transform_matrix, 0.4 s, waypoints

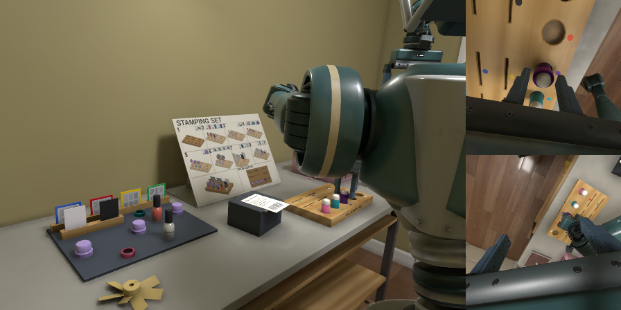R 411 -69 379, 0 0 -100, 0 100 0, 110. L 529 26 62, 0 0 -100, -64 -77 0, 40. Base. Camera -482 317 414, 97 8 -24, 9 -99 5
right matrix: -1.000 0.000 0.000 0.411 0.000 1.000 0.000 -0.069 0.000 0.000 -1.000 0.379; gripper: 0.110
left matrix: 0.772 -0.636 0.001 0.529 -0.636 -0.772 -0.005 0.026 0.003 0.003 -1.000 0.062; gripper: 0.040
base: 0.000 0.000 0.000

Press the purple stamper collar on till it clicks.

right matrix: -1.000 0.000 0.000 0.411 0.000 1.000 0.000 -0.068 0.000 0.000 -1.000 0.379
left matrix: 0.772 -0.636 0.001 0.529 -0.636 -0.772 -0.005 0.025 0.004 0.003 -1.000 0.070; gripper: 0.039
